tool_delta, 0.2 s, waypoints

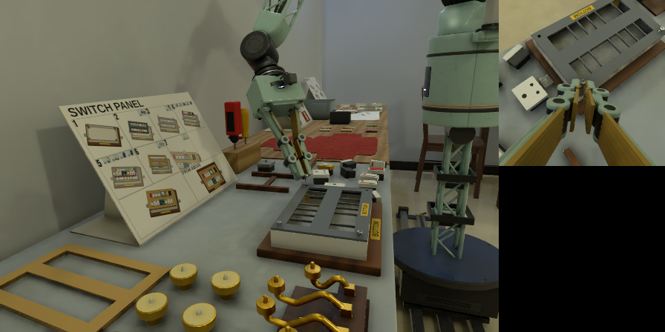R 110 217 744, 24 81 -54, -92 0 -40, 7. Base. Camera 304, -1 26 96, 100 5 0

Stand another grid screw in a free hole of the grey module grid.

R499500502500500501498 B500499500
